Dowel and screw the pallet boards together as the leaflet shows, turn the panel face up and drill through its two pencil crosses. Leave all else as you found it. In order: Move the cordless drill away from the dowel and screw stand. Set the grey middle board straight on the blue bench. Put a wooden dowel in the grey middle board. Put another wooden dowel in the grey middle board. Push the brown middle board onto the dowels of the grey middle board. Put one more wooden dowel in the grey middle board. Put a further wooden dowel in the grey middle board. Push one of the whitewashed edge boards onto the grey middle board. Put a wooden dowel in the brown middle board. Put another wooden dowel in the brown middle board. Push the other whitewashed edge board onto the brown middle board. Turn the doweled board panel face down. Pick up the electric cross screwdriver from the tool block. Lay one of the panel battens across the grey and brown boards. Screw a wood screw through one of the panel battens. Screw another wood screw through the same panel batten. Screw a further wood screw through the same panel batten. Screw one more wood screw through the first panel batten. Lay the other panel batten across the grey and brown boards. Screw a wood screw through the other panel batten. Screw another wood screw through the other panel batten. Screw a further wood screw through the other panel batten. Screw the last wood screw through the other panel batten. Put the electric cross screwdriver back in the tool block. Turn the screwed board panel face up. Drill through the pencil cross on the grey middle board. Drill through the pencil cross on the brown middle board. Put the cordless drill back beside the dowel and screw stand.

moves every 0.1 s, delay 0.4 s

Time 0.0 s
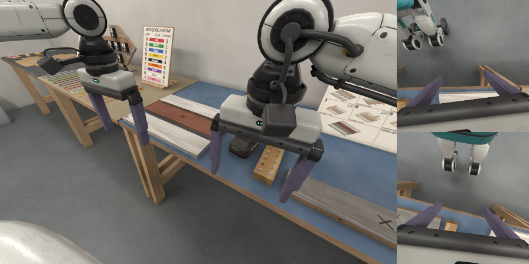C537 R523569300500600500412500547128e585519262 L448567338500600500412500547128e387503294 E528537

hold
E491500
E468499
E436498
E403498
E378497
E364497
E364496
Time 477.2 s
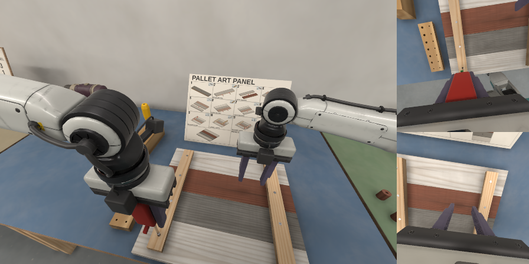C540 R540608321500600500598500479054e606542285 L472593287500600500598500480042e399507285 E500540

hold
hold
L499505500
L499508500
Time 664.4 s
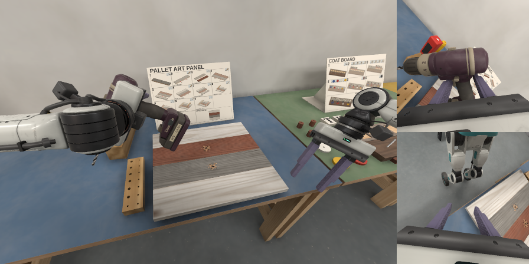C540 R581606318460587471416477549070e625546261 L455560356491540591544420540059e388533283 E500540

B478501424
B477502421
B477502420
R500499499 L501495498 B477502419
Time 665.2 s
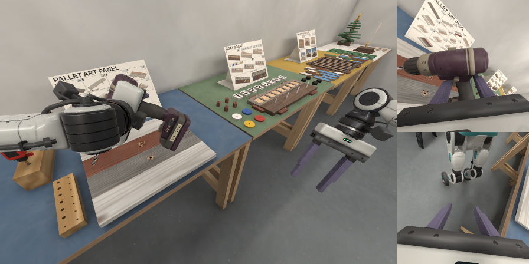C540 R581606318460587471416477549070e624546264 L455560356491540591544420540059e387534282 E500540

L500495498 B480501430
B482501435
L499495498 B483501440
B485501446
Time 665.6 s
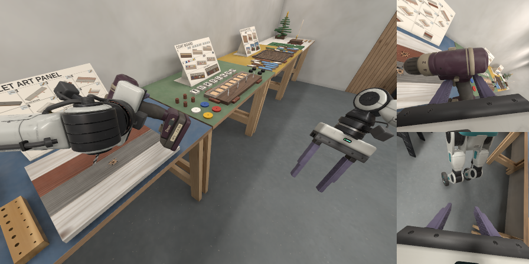C540 R581606318460587471416477549070e624546264 L455560356491540591544420540059e387534283 E500540

B486501453
B488501459
L499495498 B491500466
R499499500 L499495498501500500500 B493500475
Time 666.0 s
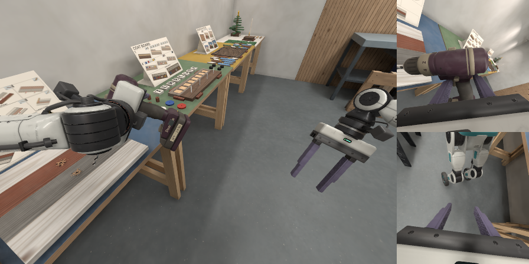C540 R581606318460587471416477549070e624546264 L455560356491540591544420540059e387534282 E500540

B495500483
R499499500 L499496498 B497500491
B501500497
B506500499
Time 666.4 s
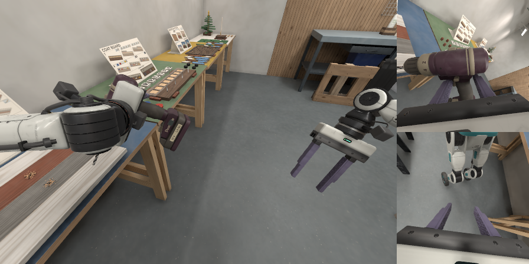C540 R581606318460587471416477549070e624546264 L455560356491540591544420540059e387534282 E500540

B513500498
B520500497
B527500496
B533500494
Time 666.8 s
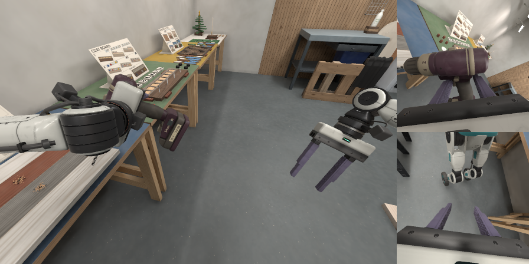C540 R580606319460587471416477549070e624546265 L454560356491539591544420539059e386534282 E500540

B539500493
B544499492
B549499491
B554500491
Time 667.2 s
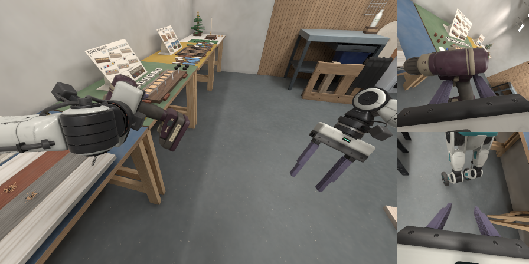C540 R580606319460587471416477549070e624546265 L454560356491539591545420539059e386534282 E500540

B559500490
B562499489
B565499489
B567499489
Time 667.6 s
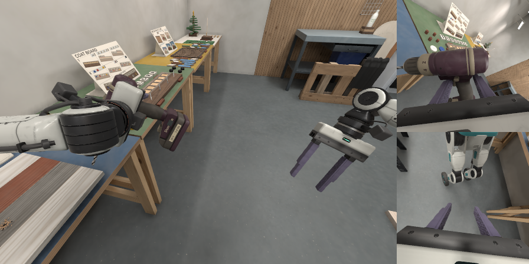C540 R580606319460587471416477549070e624546265 L454560356491539591545420539059e386534282 E500540

B569499488
R500500499 B570499487
B571500488
B571500488
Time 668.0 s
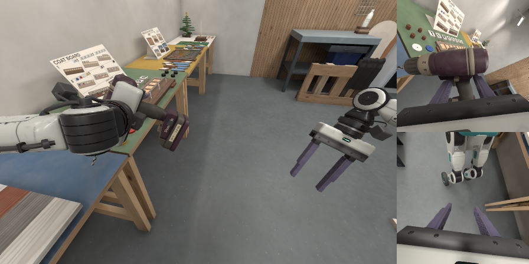C540 R580606319460587471416477549070e624546265 L454560356491540591545420539059e386534282 E500540

L500495498 B570499488
B568499488
B566499488
B563499489
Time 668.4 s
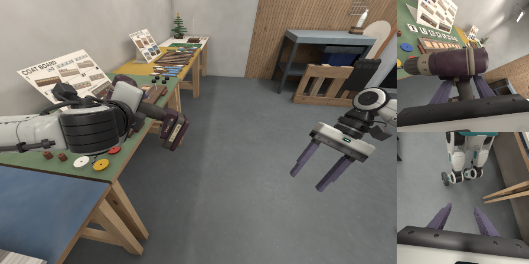C540 R580606318460587471416477549070e624546268 L454560356491540591545420539059e387534286 E500540

B560499490
B556500490
B552500491
B547500492
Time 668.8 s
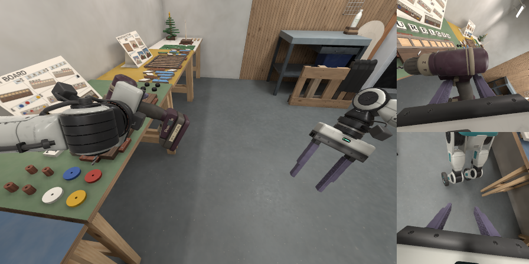C540 R580606318460587471416477549070e624546264 L454560356491540591545420539059e386534282 E500540

B542500493
B536500494
B530500495
B523500496
